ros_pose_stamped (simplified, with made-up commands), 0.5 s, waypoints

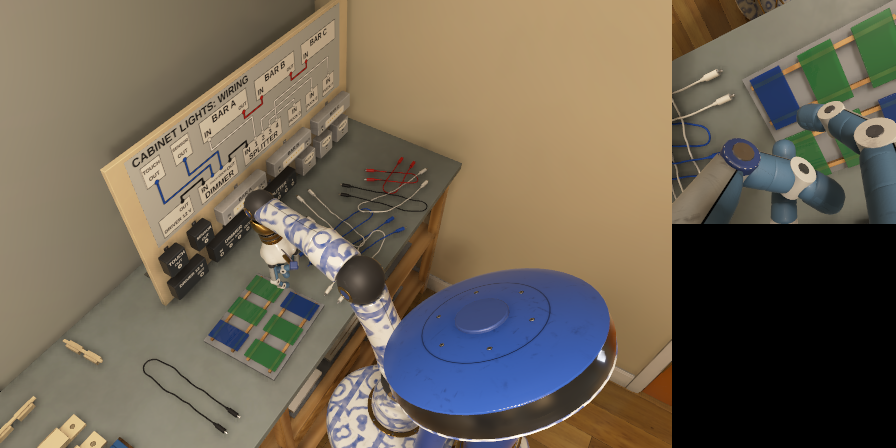R 438 -66 216, -25 -1 -97, 78 59 -20, 29, tips 0 29 102, 17 10 147, -17 10 147. Base. Camera -104 542 1360, 36 -55 -76, -84 -54 0
pose: {position: {x: 0.4385, y: -0.0658, z: 0.2157}, orientation: {x: -0.451, y: -0.884, z: 0.060, w: 0.110}}
gripper: {position: 0.0287}
thumb: {thumb_x: 0.0000, thumb_y: 0.0287, thumb_z: 0.1021}
index: {index_x: 0.0166, index_y: 0.0096, index_z: 0.1468}
middle: {middle_x: -0.0166, middle_y: 0.0096, middle_z: 0.1468}
base: {forward: 0.0000, left: 0.0000, turn_left: 0.000}

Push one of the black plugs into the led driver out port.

pose: {position: {x: 0.4637, y: 0.1331, z: 0.1947}, orientation: {x: -0.611, y: -0.761, z: 0.124, w: 0.180}}
gripper: {position: 0.0284}
thumb: {thumb_x: 0.0000, thumb_y: 0.0281, thumb_z: 0.1015}
index: {index_x: 0.0165, index_y: 0.0091, index_z: 0.1470}
middle: {middle_x: -0.0165, middle_y: 0.0091, middle_z: 0.1470}
base: {forward: 0.0001, left: 0.0002, turn_left: 0.000}
